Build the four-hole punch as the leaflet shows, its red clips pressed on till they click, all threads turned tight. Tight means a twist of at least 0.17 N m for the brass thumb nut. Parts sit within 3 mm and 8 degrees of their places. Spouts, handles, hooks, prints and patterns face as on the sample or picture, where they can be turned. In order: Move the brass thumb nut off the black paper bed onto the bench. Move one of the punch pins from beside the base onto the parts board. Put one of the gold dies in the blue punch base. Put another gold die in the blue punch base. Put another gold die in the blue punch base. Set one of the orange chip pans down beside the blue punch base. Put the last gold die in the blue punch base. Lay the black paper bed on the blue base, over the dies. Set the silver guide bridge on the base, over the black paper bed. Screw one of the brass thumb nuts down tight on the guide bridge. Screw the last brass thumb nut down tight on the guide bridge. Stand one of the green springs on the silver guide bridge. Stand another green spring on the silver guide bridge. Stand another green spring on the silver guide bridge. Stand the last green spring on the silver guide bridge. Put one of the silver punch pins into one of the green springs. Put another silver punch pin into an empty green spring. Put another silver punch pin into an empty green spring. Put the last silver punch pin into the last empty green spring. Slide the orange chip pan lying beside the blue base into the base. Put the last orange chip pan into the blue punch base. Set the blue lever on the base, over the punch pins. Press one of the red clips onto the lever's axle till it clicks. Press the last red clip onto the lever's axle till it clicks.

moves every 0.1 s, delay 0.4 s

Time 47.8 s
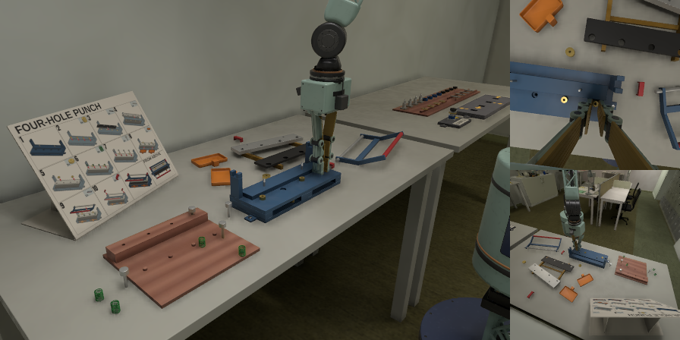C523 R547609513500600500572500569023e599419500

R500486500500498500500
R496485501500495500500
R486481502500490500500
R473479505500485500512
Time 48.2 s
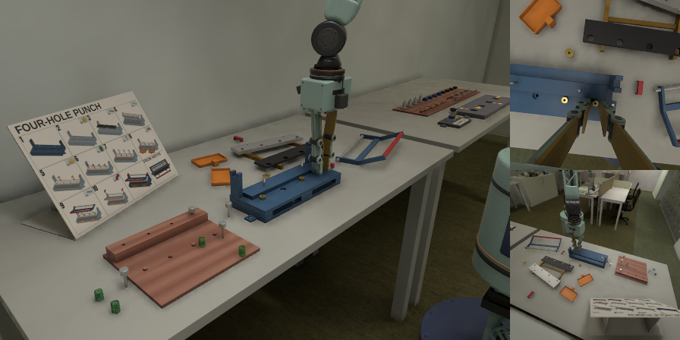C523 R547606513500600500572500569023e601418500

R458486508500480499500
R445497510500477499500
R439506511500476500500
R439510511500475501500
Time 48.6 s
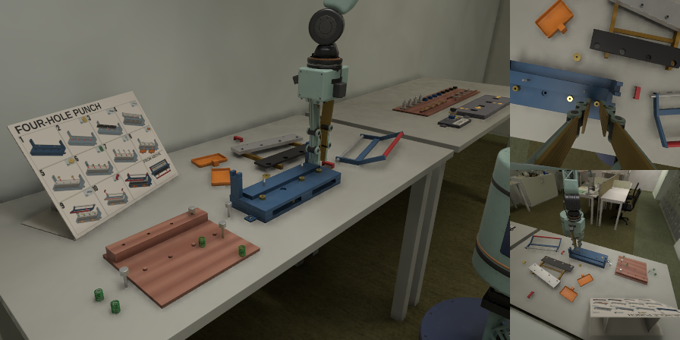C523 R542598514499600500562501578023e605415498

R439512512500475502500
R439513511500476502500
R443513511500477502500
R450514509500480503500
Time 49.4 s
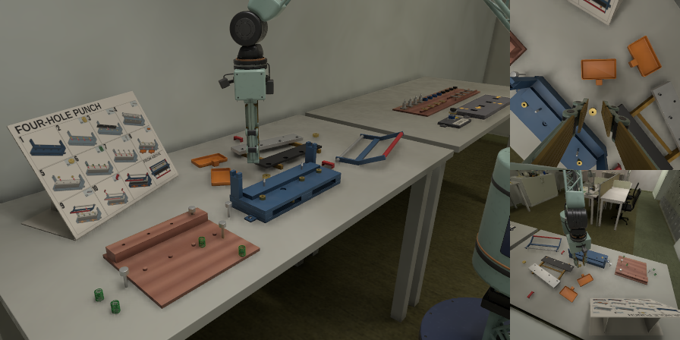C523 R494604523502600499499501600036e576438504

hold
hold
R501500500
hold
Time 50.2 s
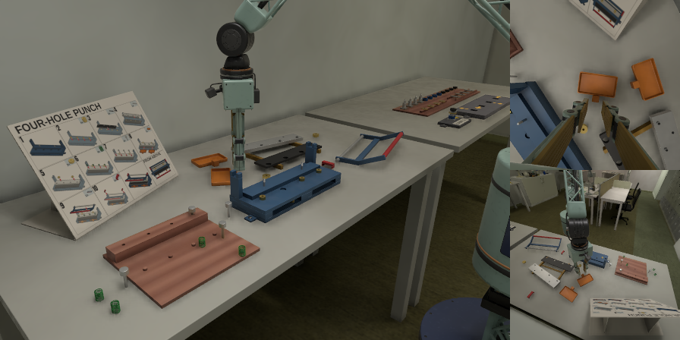C523 R489609524500600500489500599036e572443505

R500512500
R500514500
R500513500
R500510500
hold
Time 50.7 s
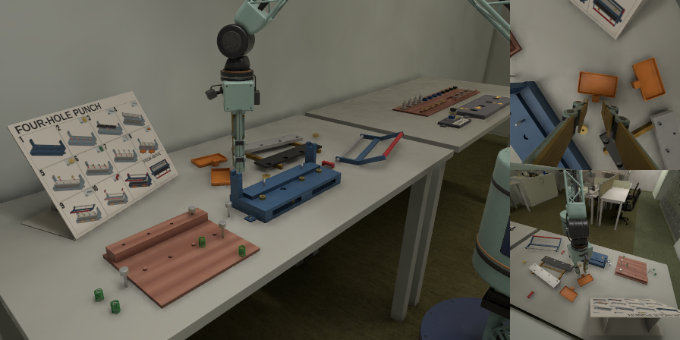C523 R489611524500600500489500599035e570445505

R500502500
hold
R500500500500500500477
hold
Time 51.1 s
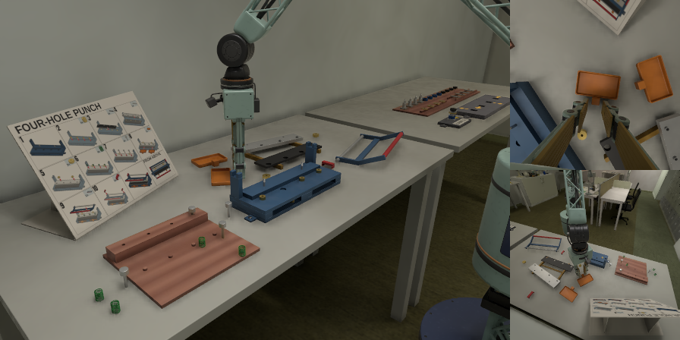C523 R489616524500600500489500599036e569447506

hold
hold
hold
hold
hold
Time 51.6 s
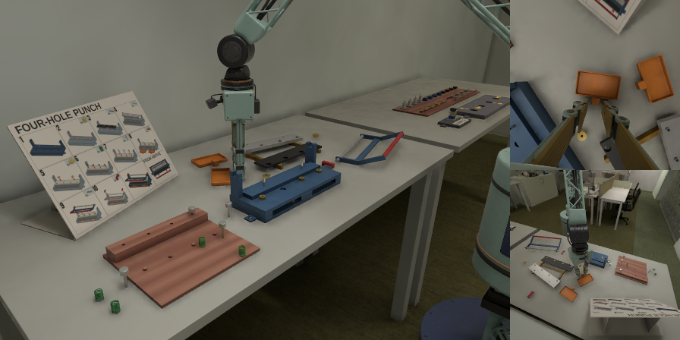C523 R489616524500600500489500599029e569447506

hold
hold
hold
R500495500
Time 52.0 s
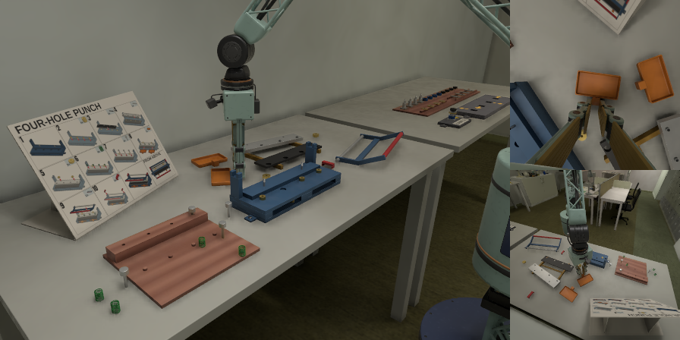C523 R489616524500600500489500599018e569447506

R500489500
R500483500500499500500
R500478499
R503465496500498500500
R506453491500498500500
R514448480500498499500
R521454469500497499500
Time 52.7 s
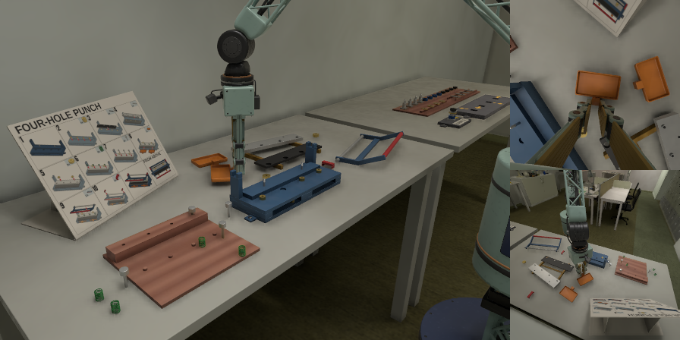C523 R489611524500600500488500599018e572443505

R529469457500497499500
R535485449499497499500
R538497445499497498500
R539500444499497498500
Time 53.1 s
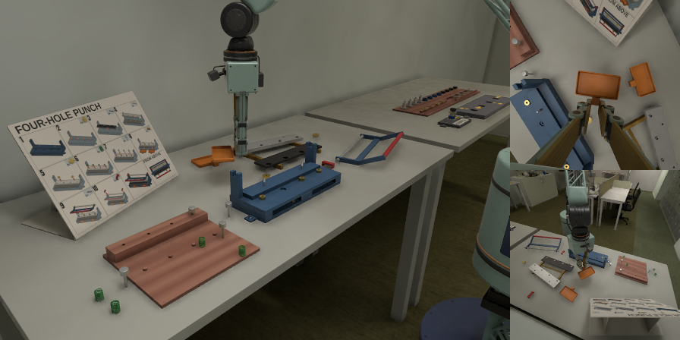C523 R493592518499600500486500599018e584430498

R538502444499497498500
R538502444498496498500
R538502444498496498500
R539504445498497498500
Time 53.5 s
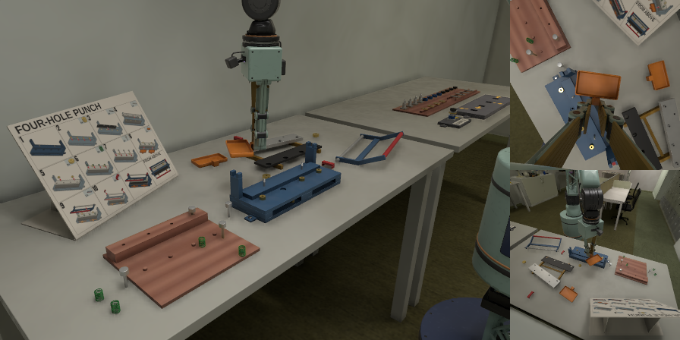C523 R507586497498600501481499598018e595420485

R536514447498497498500
R532527452498497498500
R523542465498497498500
R516550478
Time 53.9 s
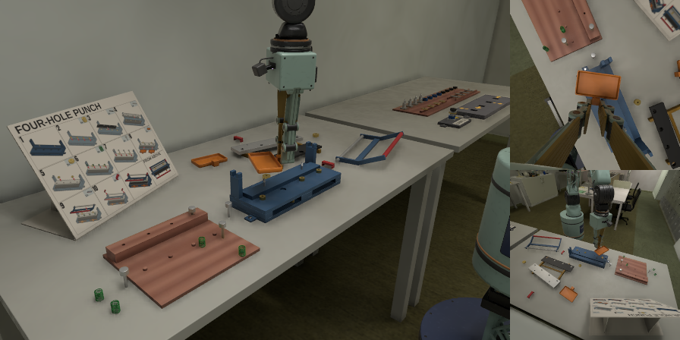C523 R523587473498600502476498597018e604414473

R508546489497498499500
R503533496
R500520500
R500513500
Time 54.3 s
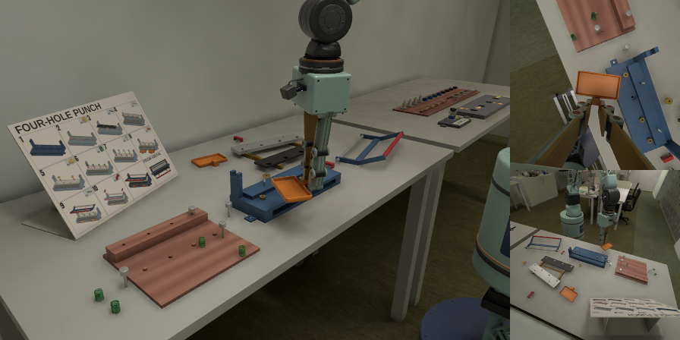C523 R535600456500600502472498596018e598418463

R500507500
hold
R500500500
hold
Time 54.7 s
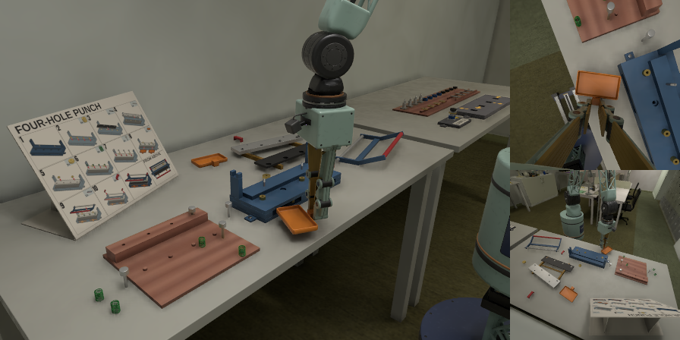C523 R536612454500600499471501596018e590424463

hold
R499500503
R498500505
R498500507
R498500507
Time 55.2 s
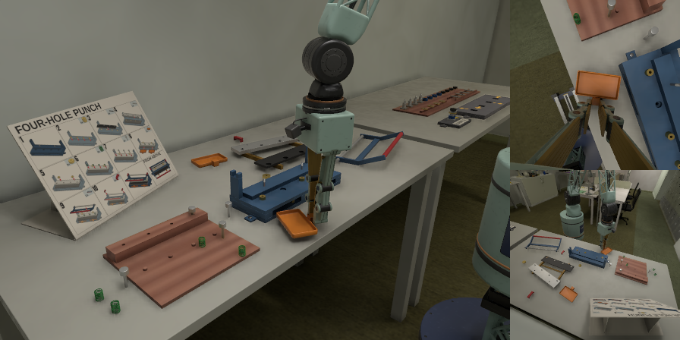C523 R536614454500600499471501596018e590424462

R498500506
R498500505
R498500503501500501500
hold
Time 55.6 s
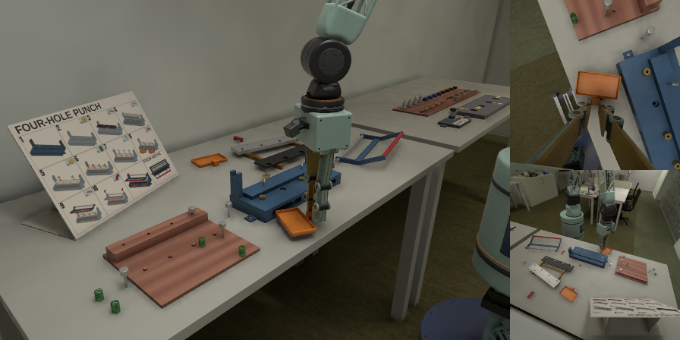C523 R536614457500600499471501596018e589424464

R500499500
hold
hold
hold
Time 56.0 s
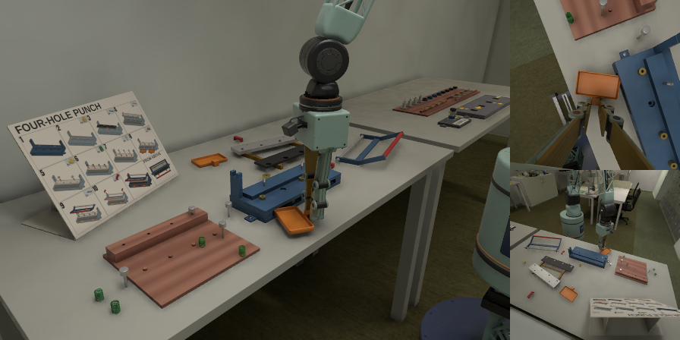C523 R535614458499600500471500596018e589425465

R499500504
R497500508
R494500513
R493500516
R494500516
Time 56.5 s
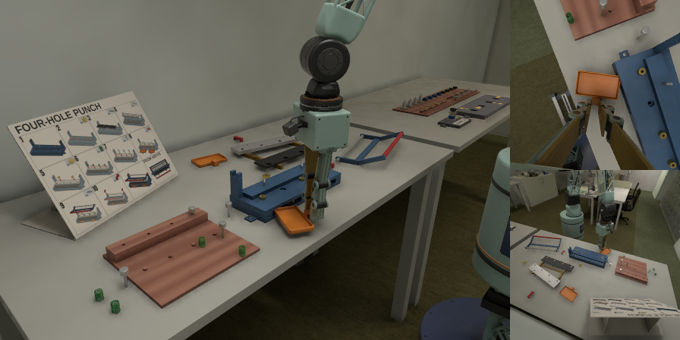C523 R535614459499600500471500596018e589424465

R495500514
R496500512
R497500511
R497500510
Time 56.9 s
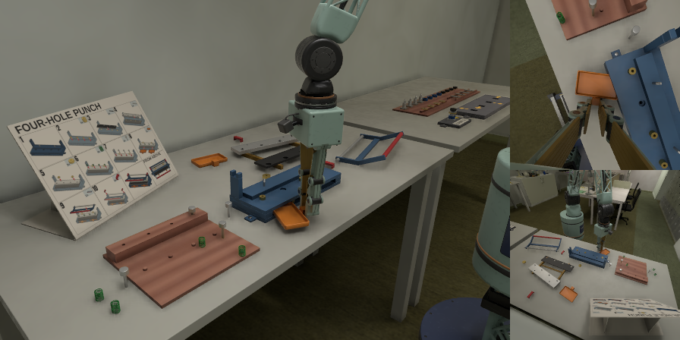C523 R532614465500600499471501596018e588425469

R497500508
R499500505
hold
R500500500
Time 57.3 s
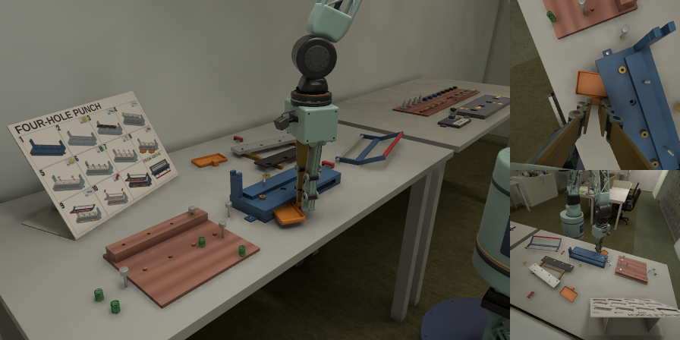C523 R531614469499600500471500596018e588425472

hold
hold
R500500500500502500500
R501500500500503500500
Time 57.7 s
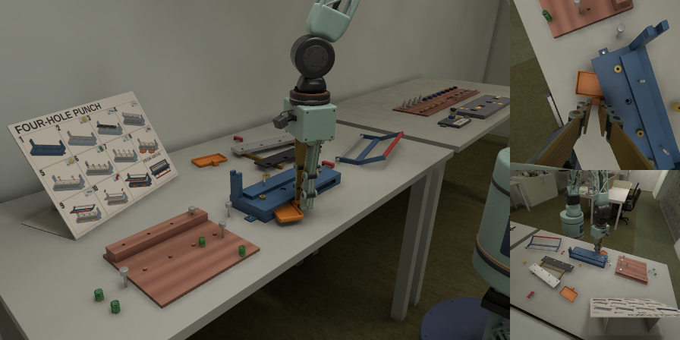C523 R530614471499600500471500596018e587425473

R501500500500504500500
R501499499500505500500
R501499499500506500500
R501500499500506500500
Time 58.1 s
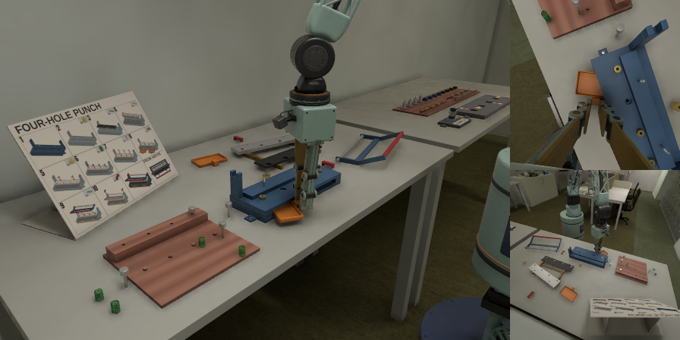C523 R531614471500600500473500596018e587426473

R501500500500506500500
R502500499500506500500
R502500499500506500500
R502500499500507500500
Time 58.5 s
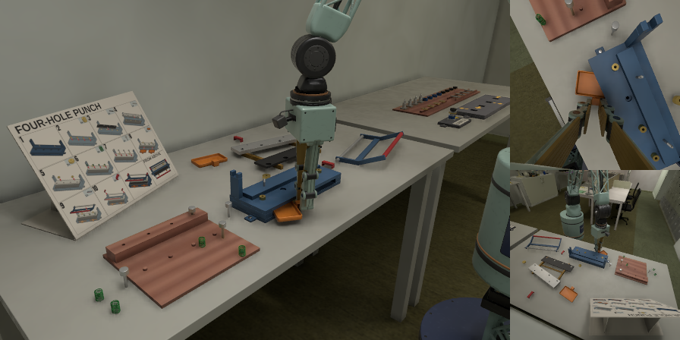C523 R531614470500600500481500598018e588425473

R502500500499507500500
R502500499499506500500
R501500498500504500500
R500499498
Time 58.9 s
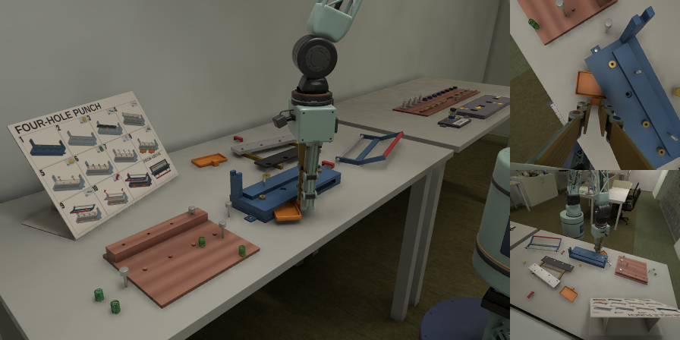C523 R532614470500600500490500600018e588425472

R500499498500501500500
R501500497
R501500498500501500500
hold
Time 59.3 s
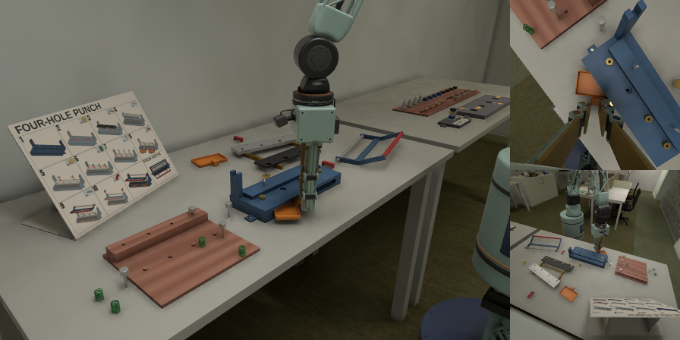C523 R532614469500600500497500600018e588425472

hold
hold
R500500499
R501500498
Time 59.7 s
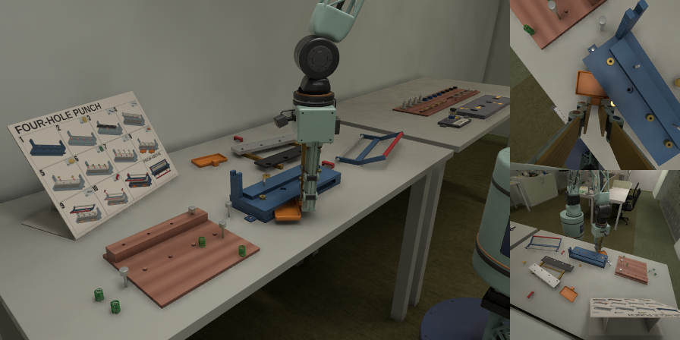C523 R532614469500600500498500600018e588425472

R501500498
R501500498
hold
hold
R499500499
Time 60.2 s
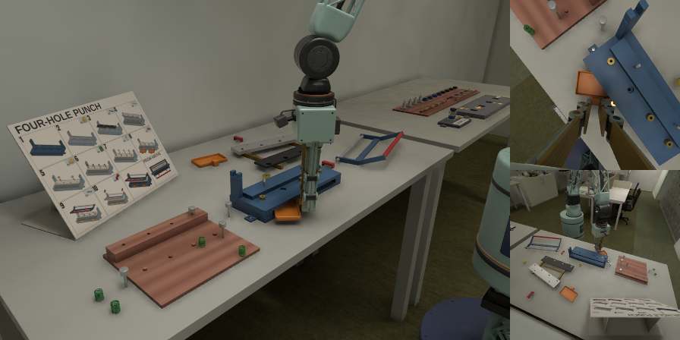C523 R533614468500600500498500600018e588425471

R498500498
R498500493
R499499489
R500499491
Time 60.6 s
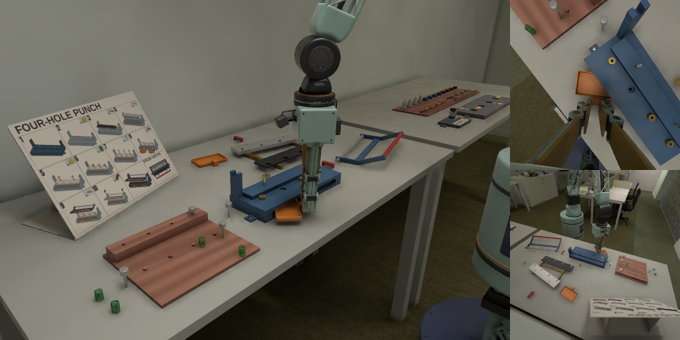C523 R533614468500600500498500600018e588425471

hold
hold
R500500496
R500500490
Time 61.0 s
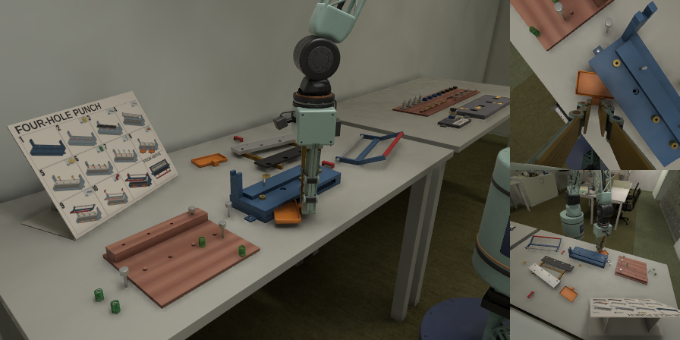C523 R532614464500600500498500600018e588425469

R501500484500501500500
R501500481500502500500
R501500479500506500500
R501500479499510500500
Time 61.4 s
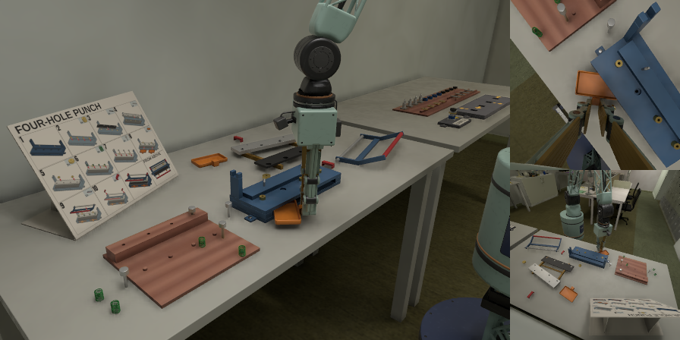C523 R532614461500600500498500600018e588425468

R501500479499514500500
R500500481499517500500
R500500483499519500500
R499500486499519500500
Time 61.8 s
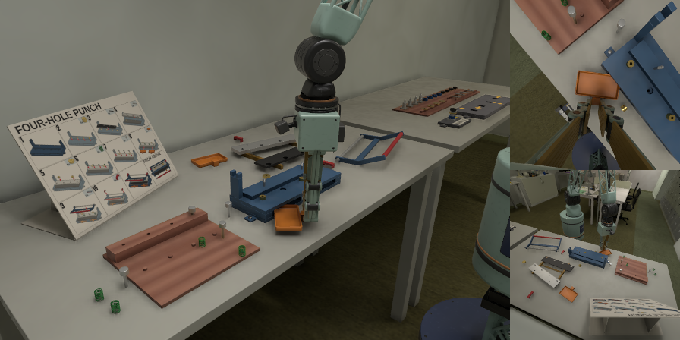C523 R532614454500600500507500600018e589425462

R497501488499518500500
R496503490499518500500
R496504492499519500500
R496503492500519500500
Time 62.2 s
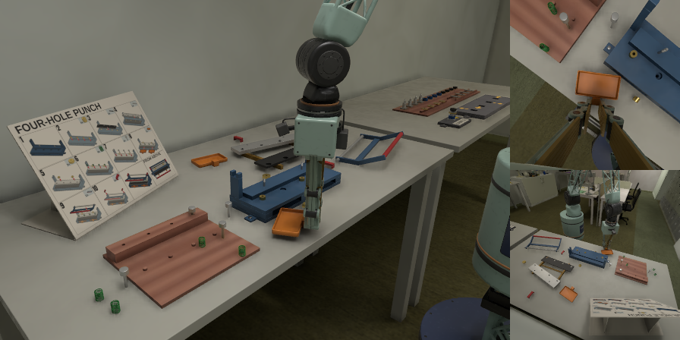C523 R532614446500600500536500593018e589426457

R495502493500518501500
R494503493500517501500
R496503496499511501500
R499503498
